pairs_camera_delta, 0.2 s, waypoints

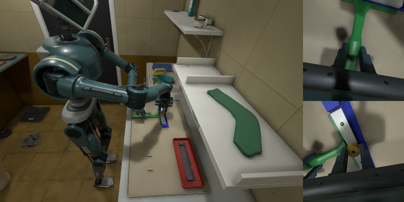R 76 76 950, -5 78 63, 99 10 -4, 27. L -46 99 952, 36 69 63, 10 64 -76, 26. Base. Camera 704, 5 -77 -63

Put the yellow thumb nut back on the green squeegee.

R: position x=+0 y=+1 z=+1 rotation rx=-1.3 ry=+18.6 rz=+15.2 grip=-26 | L: position x=+0 y=+0 z=+0 rotation rx=+0.1 ry=+0.0 rz=+0.0 grip=-26
